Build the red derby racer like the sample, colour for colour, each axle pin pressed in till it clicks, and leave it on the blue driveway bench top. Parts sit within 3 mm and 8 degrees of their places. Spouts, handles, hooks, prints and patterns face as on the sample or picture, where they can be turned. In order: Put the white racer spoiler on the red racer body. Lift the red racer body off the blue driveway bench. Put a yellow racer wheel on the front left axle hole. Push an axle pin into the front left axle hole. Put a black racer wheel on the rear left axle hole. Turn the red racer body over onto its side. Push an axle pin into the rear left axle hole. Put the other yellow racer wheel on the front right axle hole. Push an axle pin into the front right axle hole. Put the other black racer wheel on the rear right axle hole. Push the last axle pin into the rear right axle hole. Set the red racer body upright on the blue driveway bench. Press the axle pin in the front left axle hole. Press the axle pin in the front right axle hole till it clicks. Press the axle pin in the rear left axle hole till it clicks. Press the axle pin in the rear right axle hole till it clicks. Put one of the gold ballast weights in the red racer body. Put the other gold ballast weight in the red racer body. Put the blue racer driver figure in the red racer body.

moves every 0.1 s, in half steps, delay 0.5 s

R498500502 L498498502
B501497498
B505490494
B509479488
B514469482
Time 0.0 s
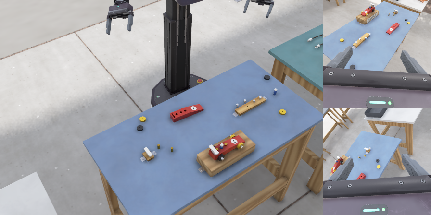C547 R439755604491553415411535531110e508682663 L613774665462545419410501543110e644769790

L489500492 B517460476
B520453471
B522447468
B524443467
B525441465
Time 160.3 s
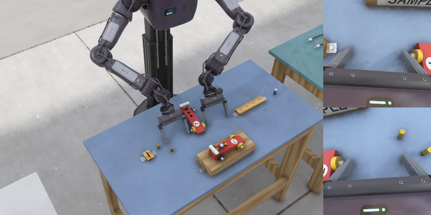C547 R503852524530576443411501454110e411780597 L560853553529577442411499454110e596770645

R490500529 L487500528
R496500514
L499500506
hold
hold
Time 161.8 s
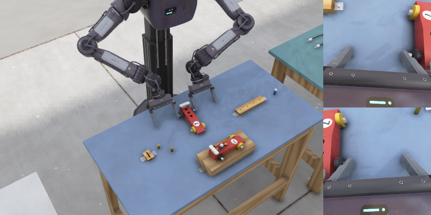C547 R495853548530577443411501454109e400774604 L545853574530577443411500454109e594777648

R549498532 L453496486
L457496488499508511500
R546500532 L457494491
R548502528 L455494495
R548498528 L455496495
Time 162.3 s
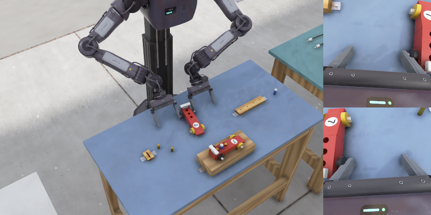C547 R498853548532576444412502453106e401775603 L543853572530578444413499451107e591779647

R547496529 L454498494
R548496531
R546498532 L457496494499510508500
R535498528505492491500 L465494498
R523498522505494493500 L477494503499510506500
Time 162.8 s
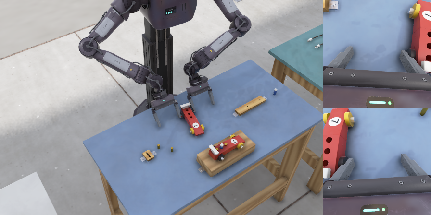C547 R498853548532576444412503453106e401776603 L543853571530578445413498451107e591779647

R501496514503496497500 L497494512498510501500
R480496503500500500500 L516494523497508497500
R469496494498502504500 L527494524
R472496491498504504500 L529498517499502496500
R486498496 L518498509
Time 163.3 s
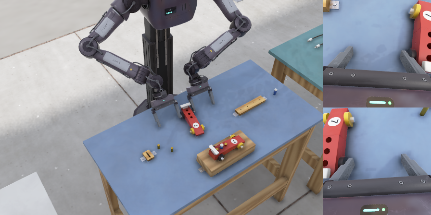C547 R498853548532576444412502453107e401775603 L543853572529578445413498451108e592779648

R494500499
hold
hold
R500488497 L505490503
R498480488500500500460 L515480506
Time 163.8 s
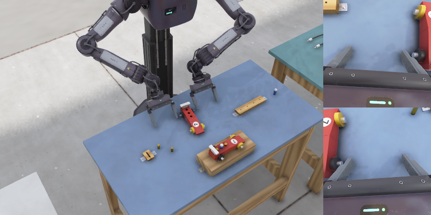C547 R492852547529577443411500455110e398772604 L548853576530576443411501454110e597776650

R495472468500498500460 L530468509
R491466448501498502460 L548458512498500501460
R488466428 L569460516501500502460
R485472412500498500460 L585464519501500502460
R486476406500498500460 L593472520
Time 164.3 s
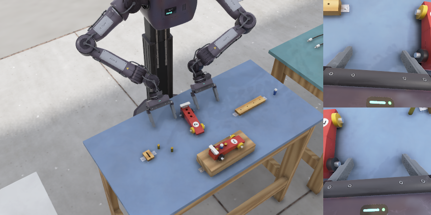C547 R492851546529577443411500455110e398771604 L549851576530576443411501454110e599776651

R484480407501498502460 L597478522500500500460
R485488417501498502460 L597482522500500500460
R488496430500500500467 L596486523501502502460e540454566
R492506455 L596490523501502502463e531458565
R495510478498500501500 L598492524
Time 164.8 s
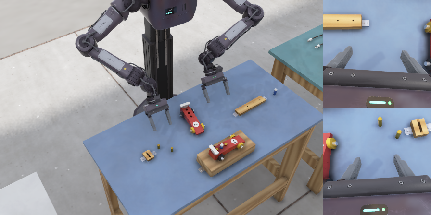C547 R489843526530577444412500453070e401770599 L567841580529577443411500454097e613766663

R498506494 L598492524
L598494524
L599496521
L599498521501500502500
L597498522
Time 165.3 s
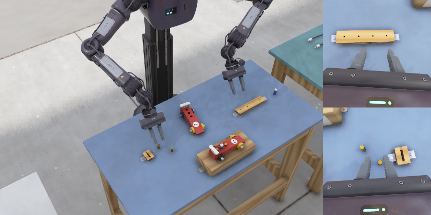C547 R485843507530578445412500452028e408772595 L594838585528578443411500455033e624754683

L594500522
L582506519
L568512517
L543514512
L521514507
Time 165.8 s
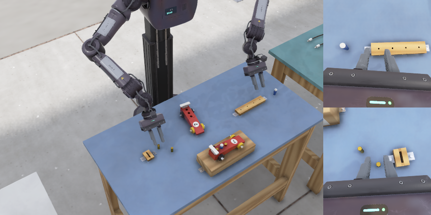C547 R485843507530578444412500452028e408772595 L622837591527578444411499455032e626750698

L507508502
hold
hold
hold
hold
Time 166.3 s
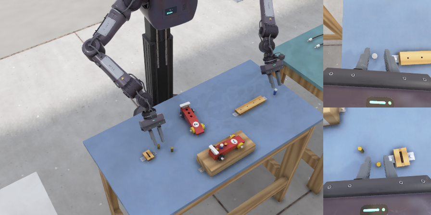C547 R486843507530578444412500452028e408772595 L640840595527578444410499455032e626750702

hold
L496498501
hold
L498498501
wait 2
R498508501
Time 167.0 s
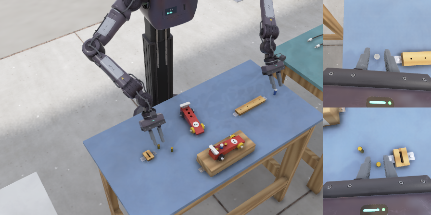C547 R485843507530578444412500452028e408772595 L641840595527578444411499455032e626750702

R497520503499498498500
R497524503
R498520501
R498512501
hold
R500498503
R500498503500500500494
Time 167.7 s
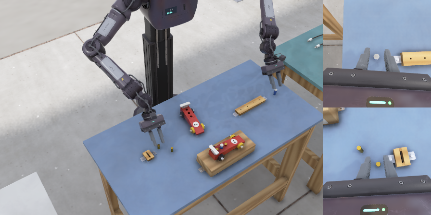C547 R485847507531577444413500452028e408773595 L641840595527578444411499455032e626750702

hold
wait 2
R500498503500500500494
hold
R498498501500500500494
R498498501
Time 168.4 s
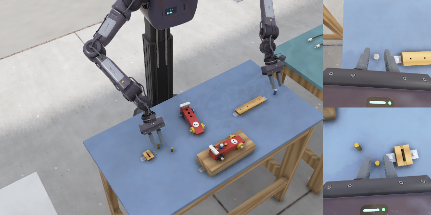C547 R485849507531577444413500452027e409774595 L641840595527578444411499455032e626750702

R498498501500500500497
hold
R500498503500500500497
R500498503500500500497
R498498501500500500497
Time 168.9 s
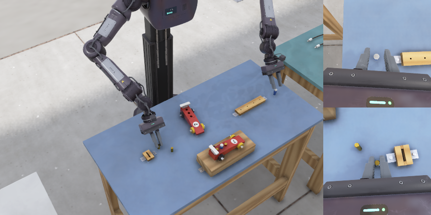C547 R485849507531577445413500452011e409774595 L641840595527578444411499455032e626750702

R498498501500500500497
hold
R500498503
R505490506499500498497
R510482512
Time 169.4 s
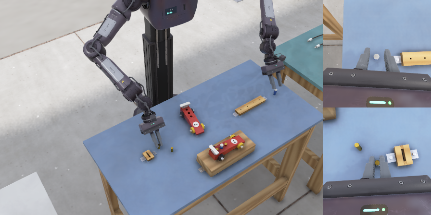C547 R485849507531578445413500452010e409774595 L641840595527578444411499455032e626750702

R520474525
R534468539500498500500
R549466555500496500500
R559466563500496500500
R564470570500496500500
R564474570500496500500
R566478570500494500500
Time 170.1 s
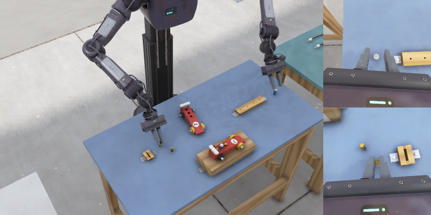C547 R489845511531577445413500451010e408773596 L641840595527578444411499455032e626750702

R566478570500494500500e532530495
R565482571500496500500 Le501494489
R564490570500496500500
R556502560500496500500
R544512549500496500500
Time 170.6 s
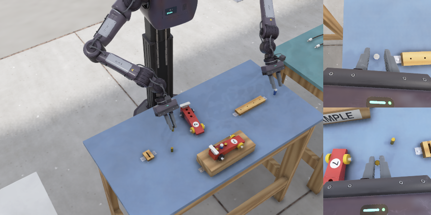C547 R506837529533577446415500448010e411776595 L641840595527578444411499455032e626750702

R526516533
R511516517502498499500
R501510504
hold
R497500503
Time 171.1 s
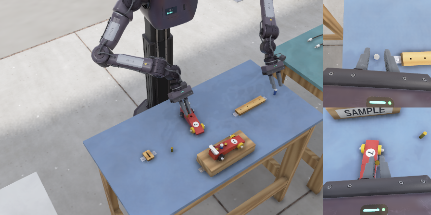C547 R523835547535577447417500444010e420783594 L641840595527578444411499455032e626749701

hold
hold
R497504500
R496510501498500501500
R496512501
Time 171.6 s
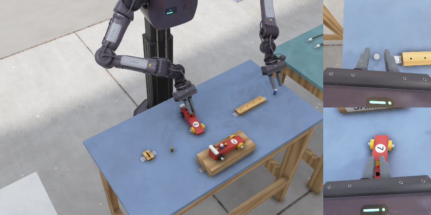C547 R526838549536577448418500443010e421784595 L641840595527578444411499455032e626749701

R497510500
R498510501
R498512501
R498512501
R497512503
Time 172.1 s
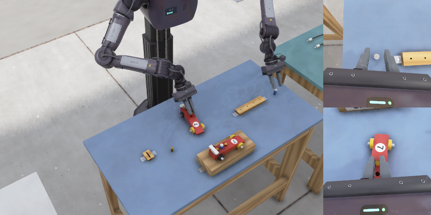C547 R526839550536577448418500443010e421784595 L641840595527578444411499455032e626749701

hold
hold
hold
hold
hold
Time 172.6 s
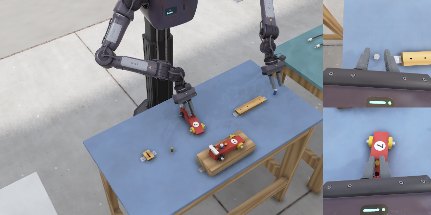C547 R526843550536577447418499443010e421784595 L641840595527578444411499455032e626749701

R497498500
hold
hold
hold
R497500500500500500510
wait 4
R497498503
R497492503
R498484501
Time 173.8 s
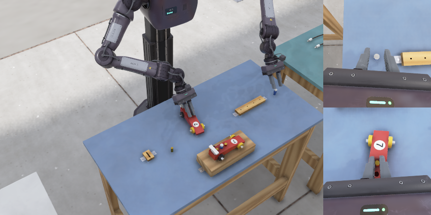C547 R526844549536577448418500443010e420784595 L641840595527578444411499455032e626749701

R494474492502502499500
R485464478503504500500
R475468456508506504508
R465484434513510507500
R457496421515512509500
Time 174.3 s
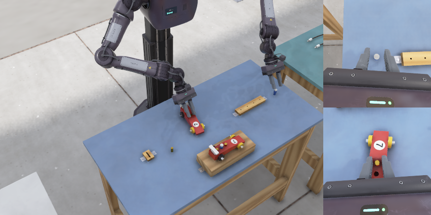C547 R526842549536577448418499443020e420784595 L641840595527578444411499455032e626749701

R455504421516514507500
R453506420516514507500
R455508421515514509500
R456510420515514509500
R457514421516514507500
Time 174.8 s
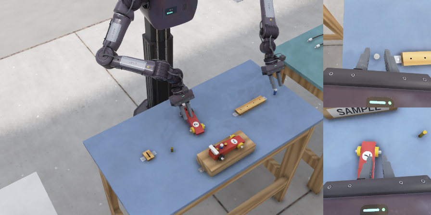C547 R518836535528583452414501450028e424783592 L641840595527578444411499455032e626749701

R459514430513512507500
R464516442511510507500
R473516457508508504500
R483514475504506502500
R490510490501502502500
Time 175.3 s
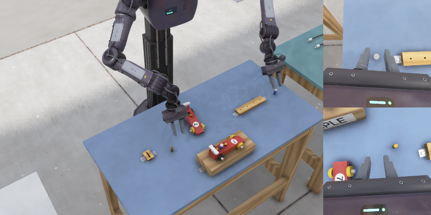C547 R507840512516592463408501462028e435778584 L641840595527578444411499455032e626749701

hold
hold
hold
R497510503
R497520503500502500500
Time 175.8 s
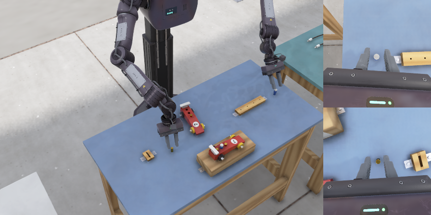C547 R501844502511595469405500467028e443774581 L641840595527578444411499455032e626749701

R498524504
R498520501
R497512503
hold
hold
R500498503500500500494
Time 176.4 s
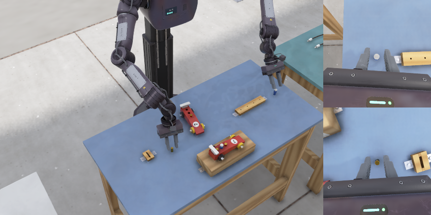C547 R501847502510595469405500468028e444775581 L641840595527578444411499455032e626749701

hold
hold
hold
R497498503500500500494
hold
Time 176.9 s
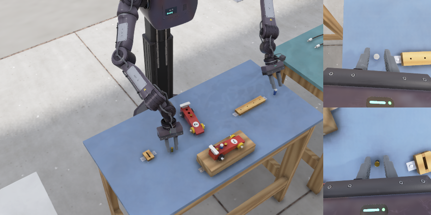C547 R501850502510595469405500468028e444775581 L641840595527578444411499455032e626749701

R497498503500500500494
hold
R498498501500500500496
hold
hold
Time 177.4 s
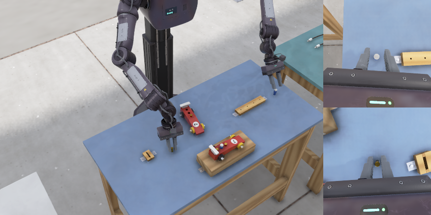C547 R501850502510595469405500468017e444775581 L641840595527578444411499455032e626749701

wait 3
R498498504
hold
R498498504
hold
hold
R499486506
R500472510
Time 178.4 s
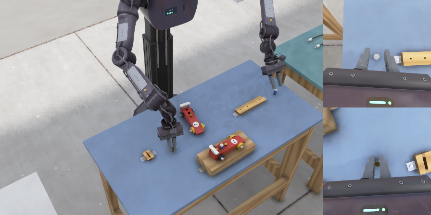C547 R501850502510595469405500468011e445775581 L641840595527578444411499455032e626749701

R506456523500498500500
R513444541
R520444563500498500500
R526450584500496500500
R532462595500494500500
R534476596e494498499
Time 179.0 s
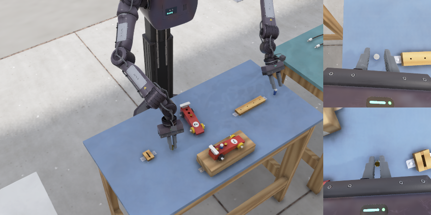C547 R502844504510595469405500468011e442775581 L641840595527578444411499455032e626749701

R536486599502496499500e492478491
R536492602503494500500e496464483
R533502602503494500500e503466482
R532510600e512474486
R529520587500496500500e518480488
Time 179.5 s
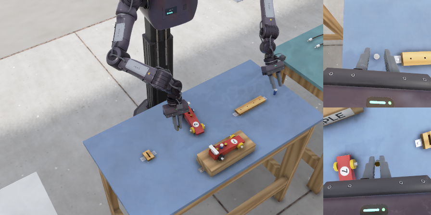C547 R510832526511594468407499464011e437776583 L641840595527578444411499455032e626749701

R522528569500496500500e520484489
R512528544e513492494
R505522522e509496498
R501512507
hold
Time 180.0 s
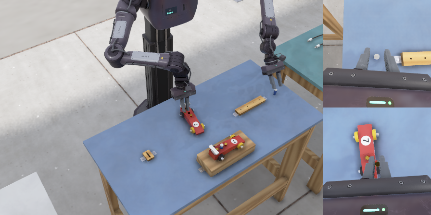C547 R519834553513594469408499460011e437768579 L641840595527578444411499455032e626749701

hold
hold
hold
hold
hold
